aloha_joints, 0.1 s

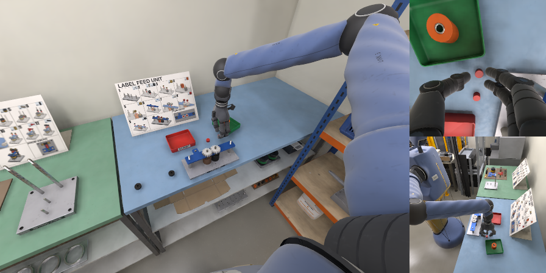R joints 108 44 -125 102 -66 8 -42, 763 -327 43, 0 0 -100, -99 -13 0, 30, tips 0 -27 176, 15 25 178, -15 25 178. Torso joints 704. Base. Camera 135 -33 673, 68 -22 -70, -32 -95 0
[1.885, 0.771, -2.174, 1.788, -1.154, 0.137, -0.726, 0.20, 0.000, -0.027, 0.176, 0.015, 0.025, 0.178, -0.015, 0.025, 0.178, 0.704, 0.000, 0.000, 0.000]

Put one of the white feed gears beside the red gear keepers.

[1.919, 0.773, -2.172, 1.813, -1.173, 0.155, -0.709, 0.34, 0.000, -0.040, 0.176, 0.015, 0.038, 0.178, -0.015, 0.038, 0.178, 0.704, 0.000, 0.000, 0.000]
